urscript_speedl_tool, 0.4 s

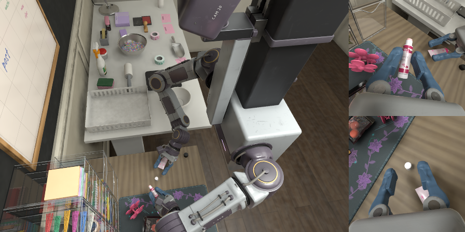R -35 984 406, -50 63 -60, -77 0 64, 34. L -52 918 276, -59 37 72, 77 0 64, 14. Base. Camera 1049, 2 81 58, 100 -3 0

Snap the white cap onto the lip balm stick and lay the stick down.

speedl(in_tool([-0.024, -0.006, 0.094, 0.00, 0.00, 0.00]), a=5) # right
rq_move(135) # right
speedl(in_tool([0.000, 0.000, 0.000, 0.00, 0.00, 0.00]), a=5) # left
rq_move(255) # left
set_base([0.000, 0.000, 0.000])
